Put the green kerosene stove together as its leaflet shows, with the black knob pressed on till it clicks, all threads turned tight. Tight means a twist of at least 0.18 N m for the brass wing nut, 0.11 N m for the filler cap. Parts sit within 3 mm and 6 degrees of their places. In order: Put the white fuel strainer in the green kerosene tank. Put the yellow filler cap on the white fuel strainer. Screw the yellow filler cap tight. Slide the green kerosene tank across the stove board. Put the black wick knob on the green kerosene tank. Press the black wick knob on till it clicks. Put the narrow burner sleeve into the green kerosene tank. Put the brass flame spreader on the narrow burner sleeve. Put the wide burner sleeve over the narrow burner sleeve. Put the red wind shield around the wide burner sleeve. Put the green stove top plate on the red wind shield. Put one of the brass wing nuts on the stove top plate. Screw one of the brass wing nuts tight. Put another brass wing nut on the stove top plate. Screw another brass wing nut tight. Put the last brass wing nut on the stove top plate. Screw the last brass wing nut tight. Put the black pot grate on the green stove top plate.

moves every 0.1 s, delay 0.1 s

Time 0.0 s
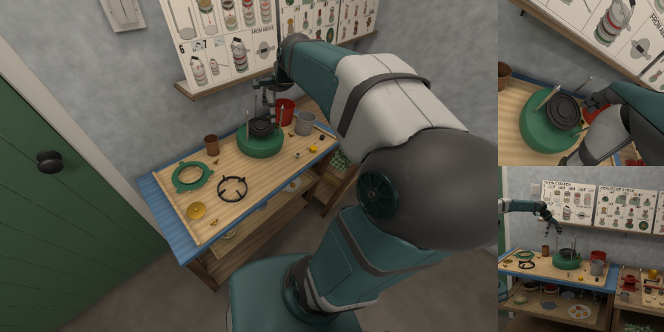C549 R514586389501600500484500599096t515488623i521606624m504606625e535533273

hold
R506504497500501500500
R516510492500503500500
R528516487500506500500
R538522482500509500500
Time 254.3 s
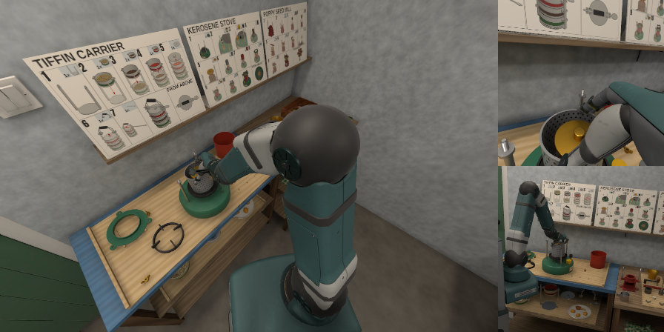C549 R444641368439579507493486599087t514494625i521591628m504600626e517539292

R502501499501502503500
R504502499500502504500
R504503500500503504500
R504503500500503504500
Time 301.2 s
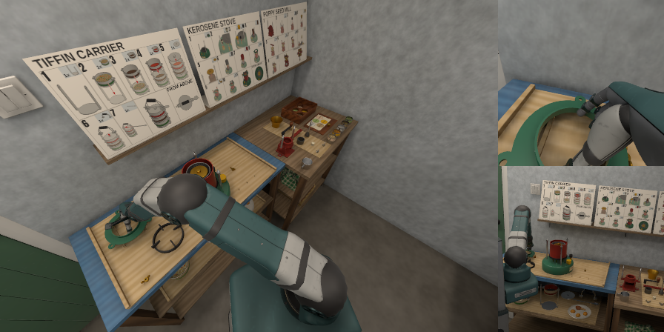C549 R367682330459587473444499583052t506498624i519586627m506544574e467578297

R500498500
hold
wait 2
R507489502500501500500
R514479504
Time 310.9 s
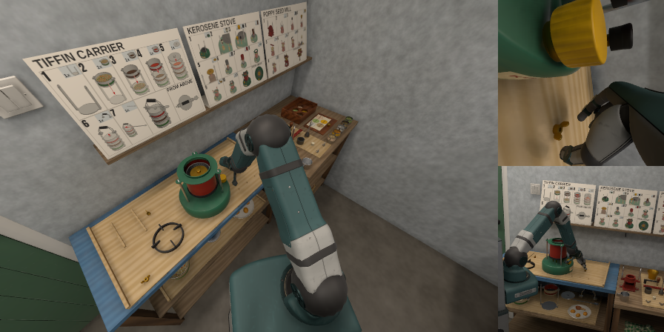C549 R474685411527580554410500545029t515516624i515577625m506544575e507568330

R500509499
R500503499
hold
hold
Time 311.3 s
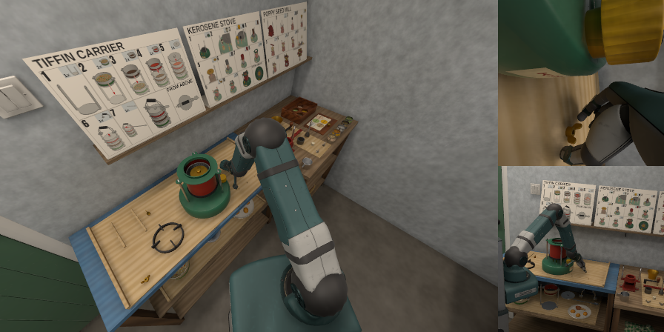C549 R474689411527580554410500544029t515516624i515577625m506544575e507569331

Rt501505500i500496500
hold
Rt500505500
Rt500504500i500496500
Rt500504500
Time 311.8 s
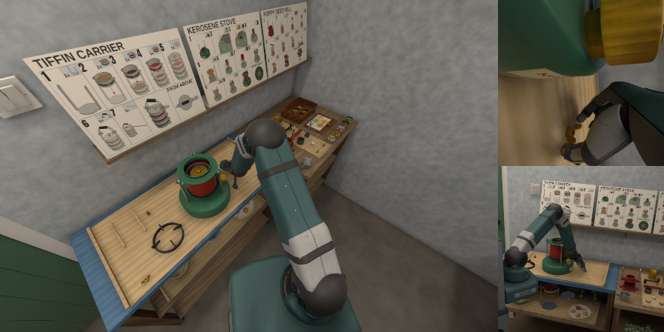C549 R474689411527580554410500544022t515521624i516573625m506544575e507569331

Ri500497500
Rt500504500i500496500
Rt500504500
Rt499500500i500501500
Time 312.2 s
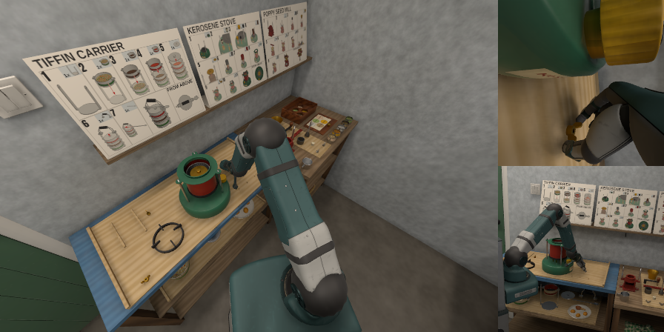C549 R474689411527580554410500544017t515524624i516570625m506544575e507569331

Rt500503499i500497499m500500499
Rt501507498i501493498m500500497
Rt501510498i501490498
Rm500500497
Rm500500497
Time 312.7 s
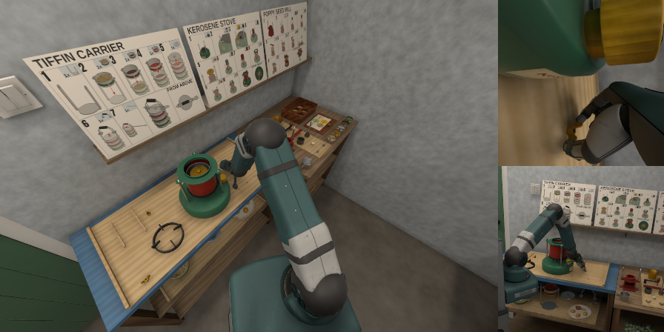C549 R474689411527580554410500544015t515526624i516569625m506544571e507569331

Rm500500497
Rm500500497
Rm500500497
R500494500
R500484500m500500497
R498471499
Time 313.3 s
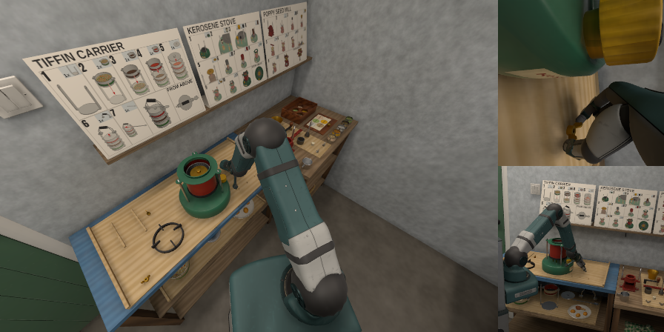C549 R474687411527580554410500544016t515526624i516569625m506544567e507567329

R496460497500499500500m500500497
R495451496
R494446496500498500500
R494444496m500501499
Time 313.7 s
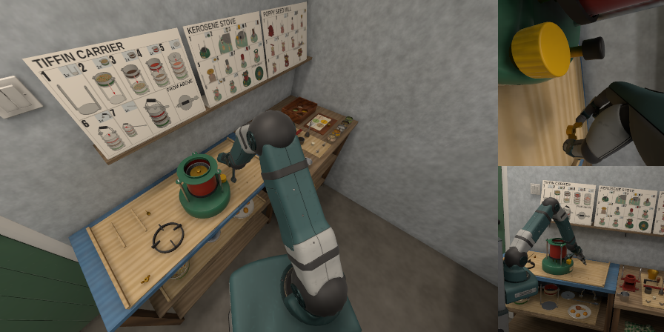C549 R472669410526580555410500543016t515526624i516569625m506544564e511556320

R493444496500498500500
R492444495500498500500
R491444494500498500500
R485449490499497500500
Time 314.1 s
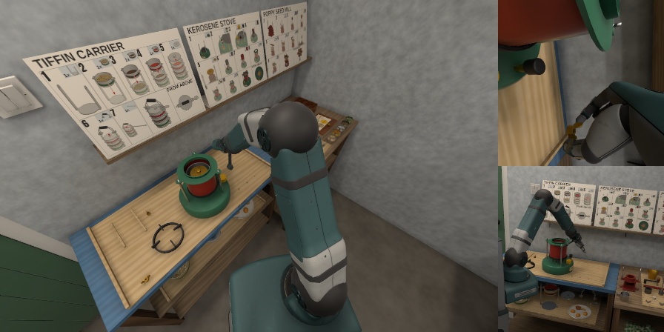C549 R468645408524580556409500541016t515526624i516569625m506545563e516546307

R475456484499495500500
R465468478500492500500
R459482473500490500500
R456493471500490500500
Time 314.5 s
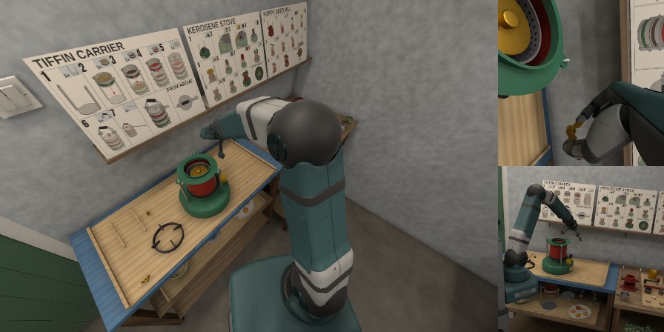C549 R457629401520580557405500532016t515526624i516569625m506545563e516542299

R456499472500490500500
R463502476500492500500
R472502482500494500500
R483501489
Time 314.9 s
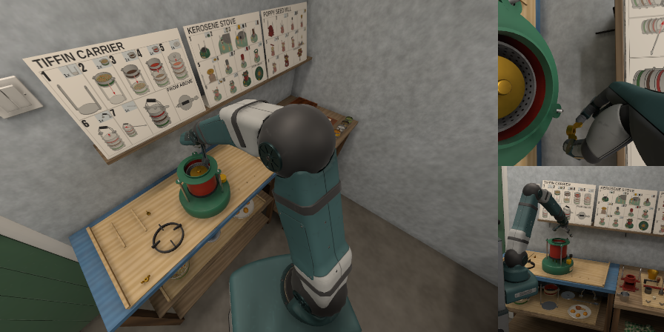C549 R441629390512579559402500520016t515526624i516569625m506545563e512542296

R492500494
hold
R499500499500500500500
hold
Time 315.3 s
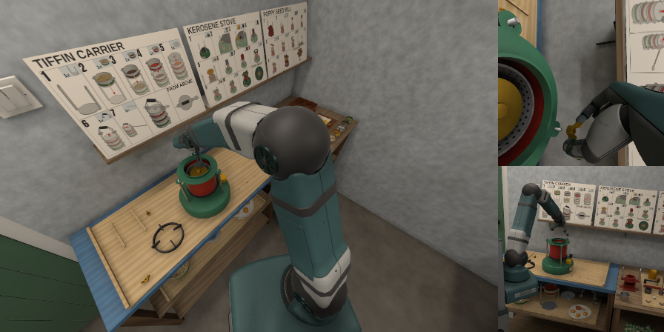C549 R437629388511580559402500518016t515526624i516569625m506545563e511542296

hold
R501502500499501501500
R502504501
R501504501
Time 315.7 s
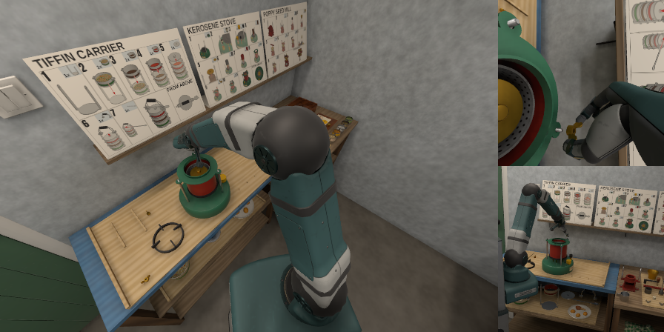C549 R438630388511580559402500519016t515526624i516569625m506545563e511542297

R500503501
R500502500
hold
hold
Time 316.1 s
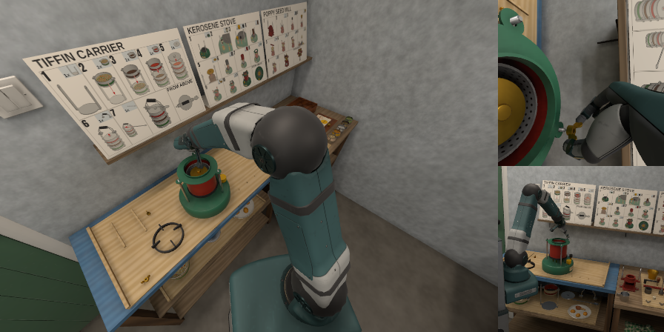C549 R438630388511580559402500519016t515526624i516569625m506545563e511542297

hold
R501500500500501501500
R501501500
R501502500
R501504500
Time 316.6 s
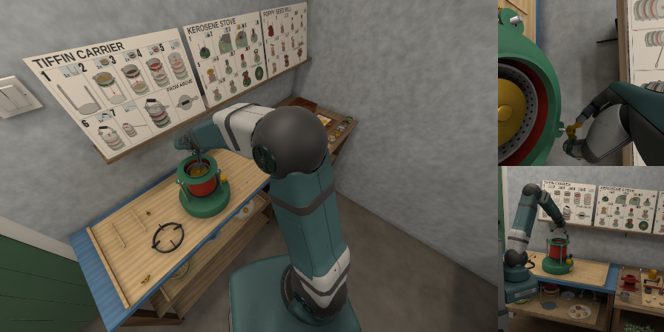C549 R438631388511580559402499520016t515526624i516569625m506545563e511542297

hold
R500502500
R500501501
R500501501
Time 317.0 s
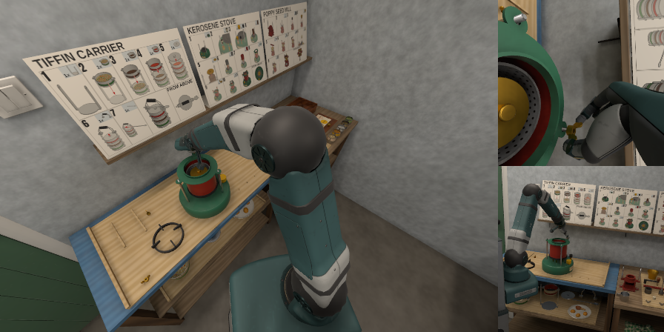C549 R438632388511580559402499520016t515526624i516569625m506545563e511543297

hold
R501500500
R501500499
hold
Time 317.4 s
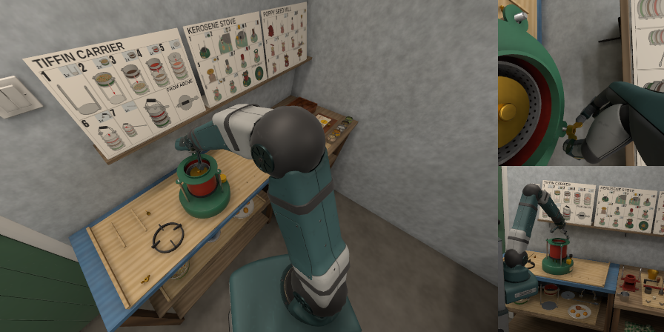C549 R438632388511580559402499520016t515526624i516569625m506545563e511543297

R500501499
hold
hold
R499500500
hold
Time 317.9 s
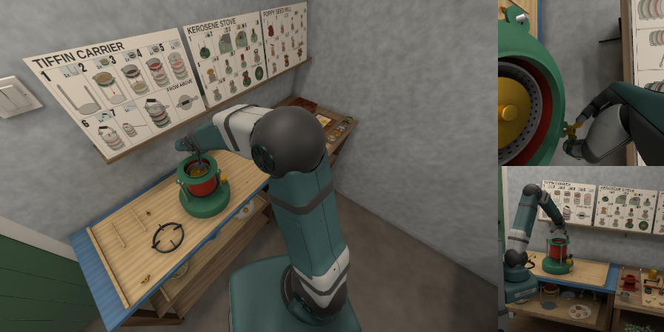C549 R438632388511580559402499520016t515526624i516569625m506545563e511543297

hold
hold
R501500500
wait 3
R500502500
R500504500
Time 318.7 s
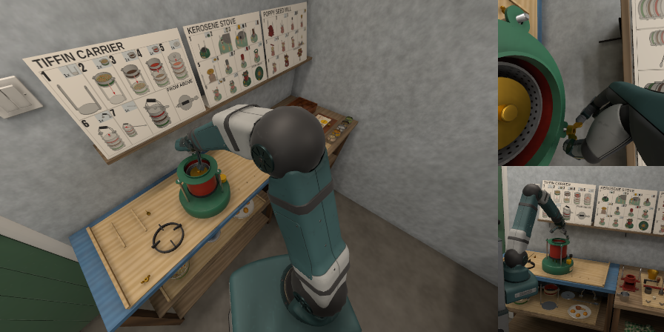C549 R438633388511580559402499520016t515526624i516569625m506545563e510543298

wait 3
Rt500504499i500495499
Rt501500500i500499500
Rt500498500i500502500
Rt500496500i500504500
Rt500492500i500508500m500499503
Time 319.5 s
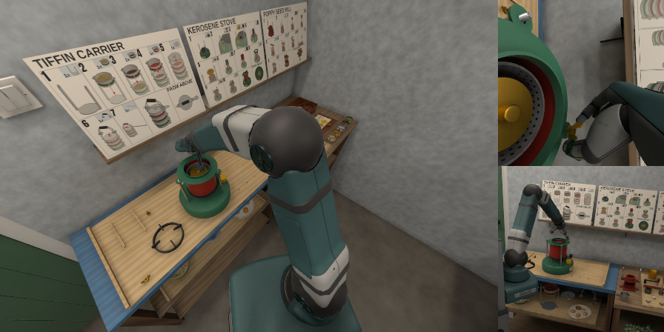C549 R438634388511580559402499520018t515524624i515571625m506545563e510543298

Rt500492500m500500506
Rt500495500i500504500m500500506
Rm500500506
Rm500499505
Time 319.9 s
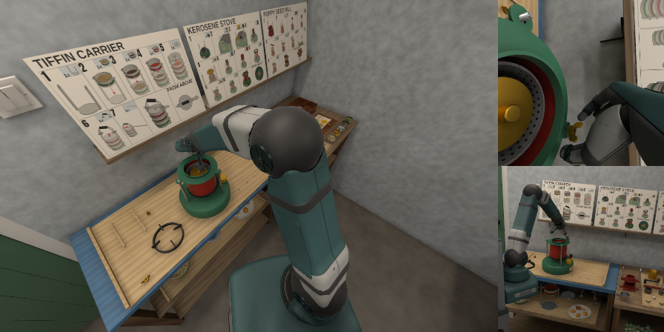C549 R438634388511580559402499520029t515517624i515577625m506544569e510543298

Rm500499504
hold
hold
R501491500499501500500m500500501
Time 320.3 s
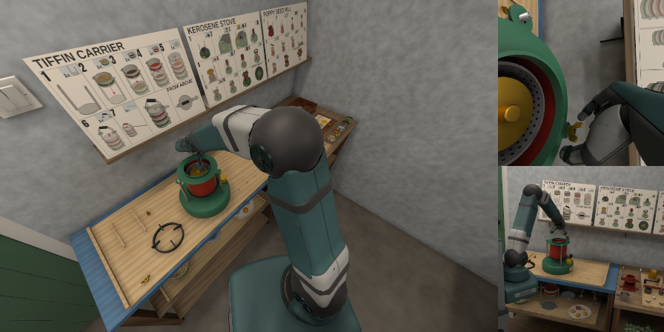C549 R438634388511580559402499520029t515516624i515577625m506543574e510543298

R501484500497503502500
R503485499494508506500
R505492498490513510500
R507495497487518514500
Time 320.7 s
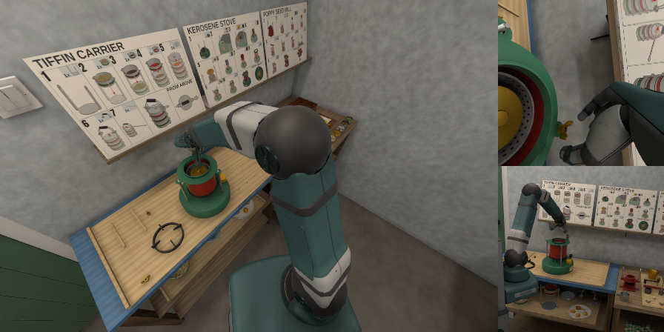C549 R439629387510586550405493531029t515516624i515577625m506543574e512542296

R509496495486520516500
R510496495485521517500
R510497495485522517500
R509498496486520516500
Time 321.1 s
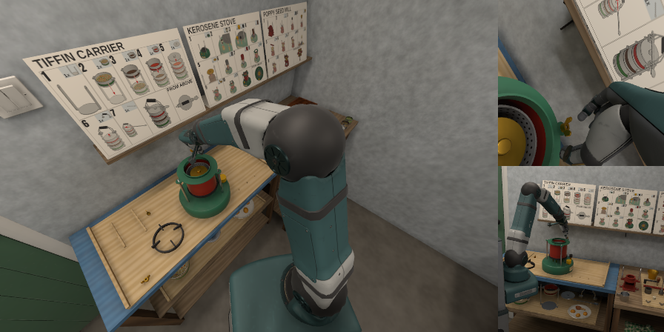C549 R442627384500596529422482560029t515516624i515577625m506543574e516540294

R508498496488518513500
R507498497491514510500
R505499498494510507500
R503500499497505504500
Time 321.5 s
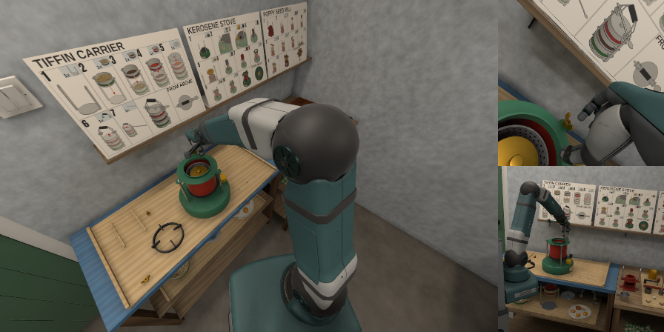C549 R445627383489598516440481578029t515516624i515577625m506543574e518539292

R501500500
hold
hold
Rt500507500i505493500
Rt498512501i505490500
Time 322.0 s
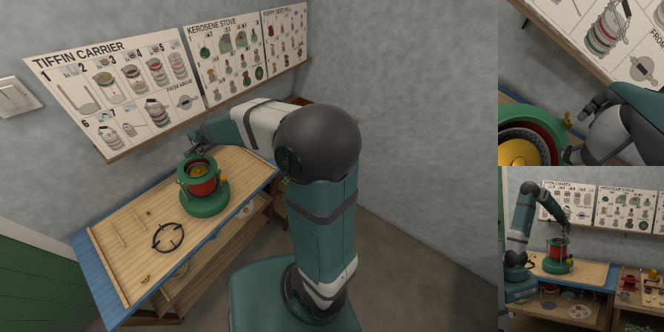C549 R445627383488598515441481579027t515518624i516576625m506543574e518539292

Rt500523496
Rt503526492i502495500
Rt505526491
Rt505522490
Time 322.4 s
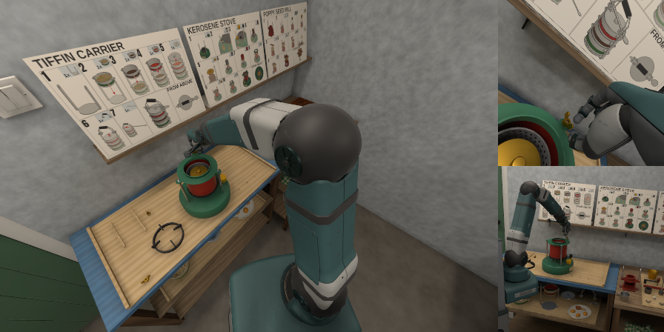C549 R445627383488598515441481579000t517545618i521567625m506543574e518539292

Rt503517492
Rt503515492
Rt503513493
hold
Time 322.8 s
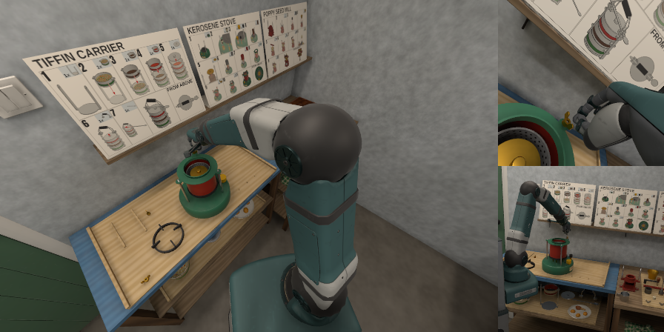C549 R445627383488598515441481579000t521563610i521568625m506543574e518539292

Ri500499500
Rt501505497
Rt497487509i500503500
Rt497478511
Rt498479510
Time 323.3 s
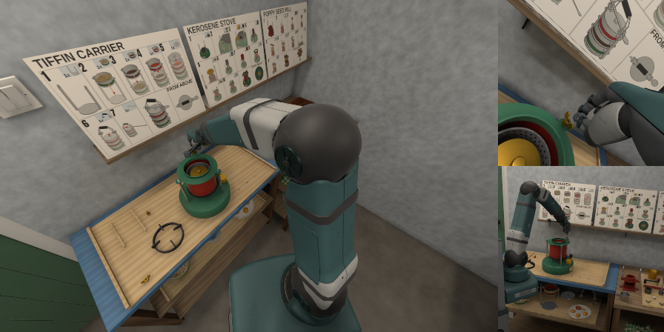C549 R445627383488598515441481579000t519556616i521572626m506543574e518539292

Rt498478507
Rt498479505
Rt497480503
Rt497482502
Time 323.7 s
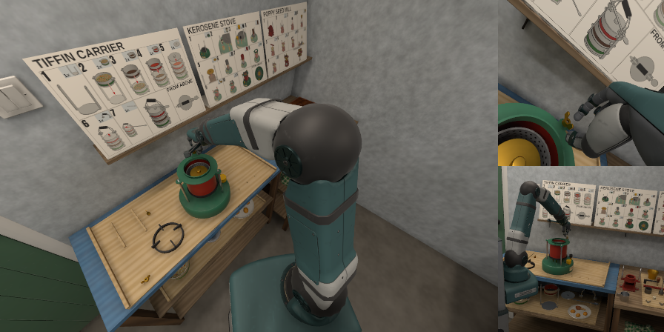C549 R445627383488598515441481579013t517530624i521573626m506543574e518539292

hold
Rt499494500
hold
hold
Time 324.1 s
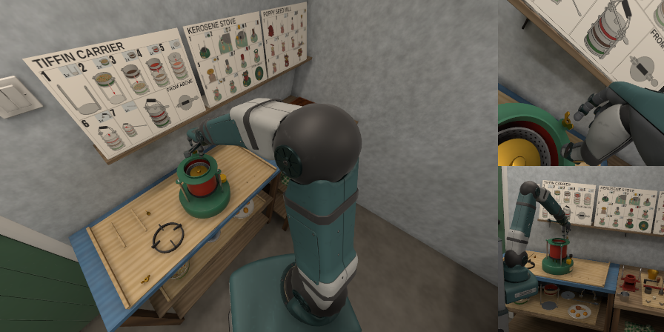C549 R445627383488598515441481579024t515519624i521573626m506543574e518539292

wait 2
Rt500514500i500494499
Rt500520498
Rt502527492
Rt504526490i500499500
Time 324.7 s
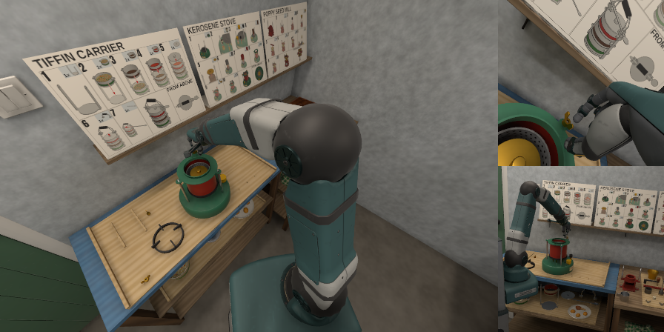C549 R445627383488598515441481579000t516542620i521567625m506543574e518539292

Rt505524489
Rt504518491
Rt503515492
Rt503512493
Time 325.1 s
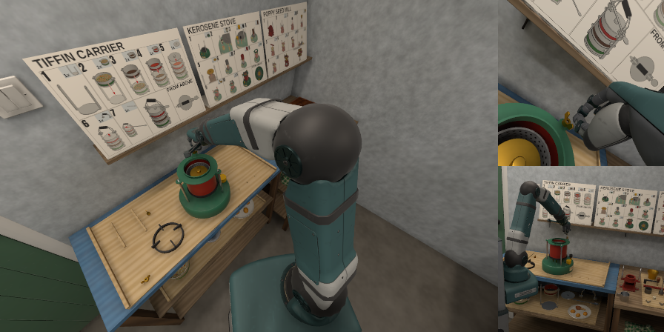C549 R445627383488598515441481579000t520562611i522568625m506543574e518539292

Rt502509495
Rt501506496
Rt501505497
hold
R499501500
R493505499500499500500t501505496
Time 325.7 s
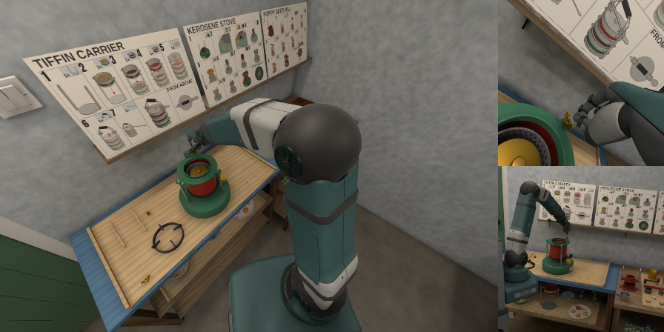C549 R445627383488598515441481579000t521566610i522571626m506543575e518539292

R488510497500498500500
R490513498500498499500
R494513499
R495509503
